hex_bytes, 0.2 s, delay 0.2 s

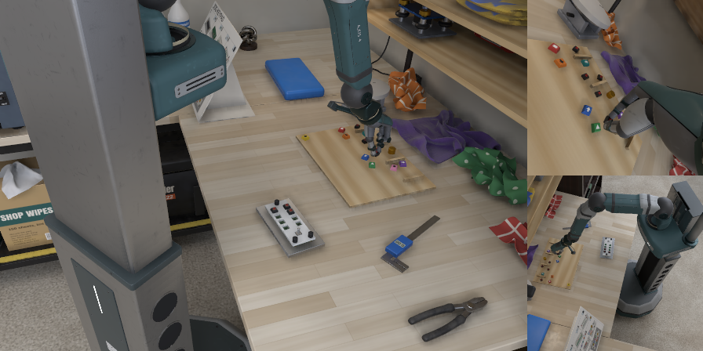R 324 700 1079, 7 99 -8, 78 -1 63, 0, tips 16 36 124, 16 58 126, 7 44 67. Base. Camera 761, 1 59 81, 100 -2 0

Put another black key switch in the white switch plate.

7D55917FE7EC802854FFF8008008008008008008018017EF800800800
